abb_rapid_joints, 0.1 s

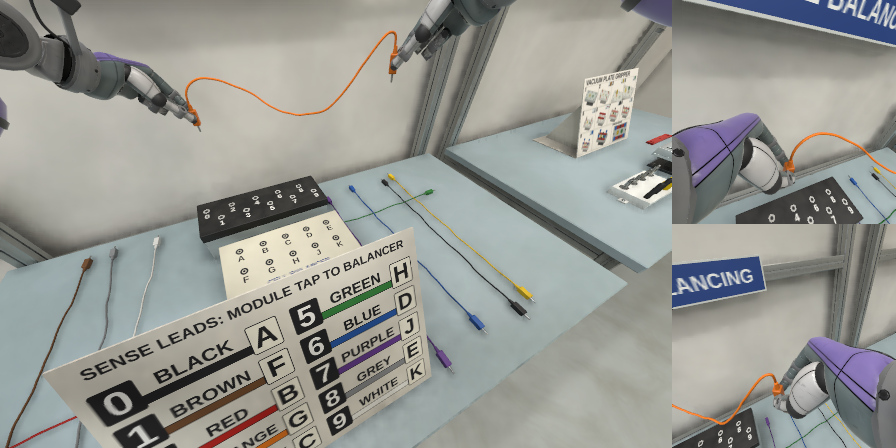R joints 140 46 -98 93 -91 54 -98, 605 -101 427, 17 62 -77, 97 -26 0, 1, tips 15 36 124, 16 58 125, 7 45 63, -10 43 56. L joints 93 62 -47 92 78 -64 59, 605 283 341, 22 -60 -76, -94 -34 0, 1, tips 15 -35 124, 16 -57 125, 7 -45 63, -10 -42 56. Torso joints 469. Base. Head 0 46. Camera 147 2 509, 70 0 -72, 0 -100 0
T_ROB_R: MoveAbsJ [139.7,45.9,-97.6,93.0,-91.5,53.9,-98.1], vmax, fine, tool0;
T_ROB_R: g_MoveTo 1.2;
T_ROB_R: Set_thumb [15.0,35.5,123.9];
T_ROB_R: Set_index [15.8,58.1,125.2];
T_ROB_R: Set_middle [6.8,45.3,62.5];
T_ROB_R: Set_ring [-10.0,43.4,56.0];
T_ROB_L: MoveAbsJ [93.1,62.0,-47.2,92.5,77.5,-64.5,59.1], vmax, fine, tool0;
T_ROB_L: g_MoveTo 1.3;
T_ROB_L: Set_thumb [15.1,-34.6,124.3];
T_ROB_L: Set_index [15.9,-57.2,125.4];
T_ROB_L: Set_middle [6.7,-44.6,63.0];
T_ROB_L: Set_ring [-10.0,-42.1,56.0];
Set_torso [469.3];
Set_base [0.0,0.0,0.0];
Set_head [0.1,45.8];

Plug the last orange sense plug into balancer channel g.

T_ROB_R: MoveAbsJ [139.7,45.8,-97.6,92.9,-91.5,53.9,-98.1], vmax, fine, tool0;
T_ROB_R: g_MoveTo 0.0;
T_ROB_R: Set_thumb [16.8,49.1,119.8];
T_ROB_R: Set_index [17.8,45.7,120.7];
T_ROB_R: Set_middle [6.7,45.2,63.2];
T_ROB_L: MoveAbsJ [93.0,62.0,-47.2,92.3,77.7,-64.4,58.8], vmax, fine, tool0;
T_ROB_L: g_MoveTo 0.0;
T_ROB_L: Set_thumb [16.1,-49.2,119.3];
T_ROB_L: Set_index [18.1,-43.2,120.3];
T_ROB_L: Set_middle [6.7,-44.6,62.8];
T_ROB_L: Set_ring [-9.9,-42.1,55.9];
Set_base [31.0,-26.1,4.8];
